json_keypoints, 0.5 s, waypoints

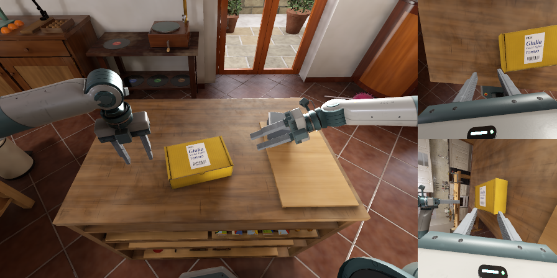R 545 -253 164, 9 86 -50, -5 -50 -87, 60. L 520 157 186, 1 -1 -100, 10 -99 1, 60. Base. Head -9 49. Camera 133 -13 687, 65 -10 -75, -15 -99 0
{"right": {"points": [533.4, -356.0, 224.1, 546.8, -232.7, 199.1, 542.4, -272.5, 129.4]}, "left": {"points": [519.6, 158.2, 306.5, 524.6, 117.7, 186.8, 516.4, 197.1, 186.2]}, "base": [0.0, 0.0, 0.000], "head": [-0.150, 0.851]}

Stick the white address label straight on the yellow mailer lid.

{"right": {"points": [533.5, -355.7, 224.0, 546.9, -232.4, 198.9, 542.5, -272.2, 129.3]}, "left": {"points": [517.8, 181.0, 311.1, 522.2, 141.1, 191.2, 514.0, 220.5, 191.0]}, "base": [0.0, 0.2, 0.000], "head": [-0.152, 0.850]}
